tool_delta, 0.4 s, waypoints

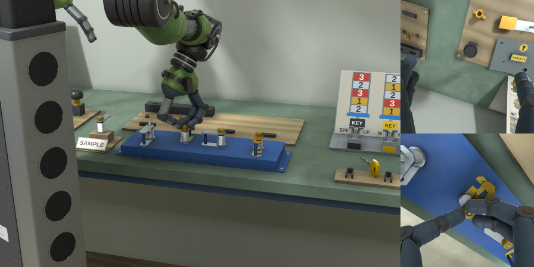R -46 497 1353, 6 100 4, 83 -7 55, 3, tips 0 -11 128, 12 6 129, -12 13 131. L -368 337 1613, 14 99 -2, -98 15 10, 126, tips 0 75 145, 12 -74 147, -12 -74 147. Base. Camera 552, -1 35 94, 100 1 0

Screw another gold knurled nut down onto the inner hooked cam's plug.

R500500500502496564499t500499500i500501500m500501500 L500499500 B500500500
